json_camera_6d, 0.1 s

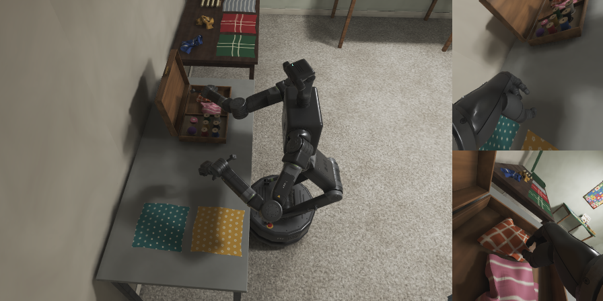R -110 -376 2192, 5 43 90, 13 -90 42, 0, tips 16 42 122, 17 57 124, 7 45 62, -10 43 56, -22 42 51. L -84 131 1665, 1 62 78, 66 59 -47, 22, tips 15 -21 125, 15 -72 126, 7 -44 74, -10 -40 66, -21 -39 59. Base. Camera 2336, -2 -62 -78
{"right": {"position": [-0.110, -0.376, 2.192], "rotation": [-0.990, -0.100, 0.099, 0.132, -0.899, 0.418], "gripper": 0.000, "thumb": [0.016, 0.042, 0.122], "index": [0.017, 0.057, 0.124], "middle": [0.007, 0.045, 0.062], "ring": [-0.010, 0.043, 0.056], "little": [-0.022, 0.042, 0.051]}, "left": {"position": [-0.084, 0.131, 1.665], "rotation": [0.753, -0.521, 0.402, 0.658, 0.585, -0.474], "gripper": 0.022, "thumb": [0.015, -0.021, 0.125], "index": [0.015, -0.072, 0.126], "middle": [0.007, -0.044, 0.074], "ring": [-0.010, -0.040, 0.066], "little": [-0.021, -0.039, 0.059]}, "base": [0.000, 0.000, 0.000]}

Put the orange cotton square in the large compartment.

{"right": {"position": [-0.109, -0.375, 2.197], "rotation": [-0.990, -0.100, 0.098, 0.130, -0.917, 0.378], "gripper": 0.000, "thumb": [0.018, 0.063, 0.112], "index": [0.020, 0.035, 0.114], "middle": [0.007, 0.044, 0.063], "ring": [-0.011, 0.043, 0.056], "little": [-0.021, 0.041, 0.051]}, "left": {"position": [-0.084, 0.131, 1.665], "rotation": [0.753, -0.520, 0.403, 0.658, 0.585, -0.474], "gripper": 0.022, "thumb": [0.015, -0.021, 0.125], "index": [0.015, -0.072, 0.126], "middle": [0.007, -0.044, 0.074], "ring": [-0.010, -0.040, 0.066], "little": [-0.021, -0.039, 0.059]}, "base": [0.000, 0.000, 0.000]}
